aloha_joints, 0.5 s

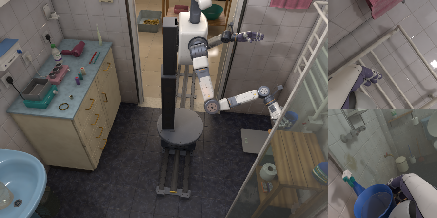R joints 15 35 -4 99 -22 -76 132, 610 -534 976, 84 -23 -50, -26 -96 0, 56, tips 15 9 124, 21 80 125, 4 80 125, -13 79 122, -27 83 109. L joints 5 19 -21 137 -6 -37 115, 509 77 1151, 55 -83 12, -83 -56 -8, 96, tips 15 12 123, 21 -106 124, 4 -106 125, -13 -107 122, -28 -104 102. Torso joints 729. Base. Camera -102 -1461 2054, -2 68 -73, 100 3 -1
[0.081, 0.336, -0.362, 2.385, -0.109, -0.644, 2.005, 1.00, 0.015, 0.012, 0.123, 0.021, -0.106, 0.124, 0.004, -0.106, 0.125, -0.013, -0.107, 0.122, -0.028, -0.104, 0.102, 0.265, 0.612, -0.065, 1.720, -0.376, -1.334, 2.303, 0.58, 0.015, 0.009, 0.124, 0.021, 0.080, 0.125, 0.004, 0.080, 0.125, -0.013, 0.079, 0.122, -0.027, 0.083, 0.109, 0.729, 0.000, 0.000, 0.000]

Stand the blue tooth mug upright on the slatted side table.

[0.077, 0.337, -0.361, 2.384, -0.109, -0.639, 2.006, 1.00, 0.015, 0.012, 0.123, 0.021, -0.106, 0.124, 0.004, -0.106, 0.125, -0.013, -0.107, 0.122, -0.028, -0.104, 0.102, 0.353, 0.612, -0.155, 1.271, -0.321, -0.808, 2.322, 0.43, 0.016, 0.028, 0.122, 0.021, 0.069, 0.124, 0.004, 0.075, 0.124, -0.013, 0.077, 0.122, -0.027, 0.083, 0.109, 0.730, 0.000, 0.000, 0.000]
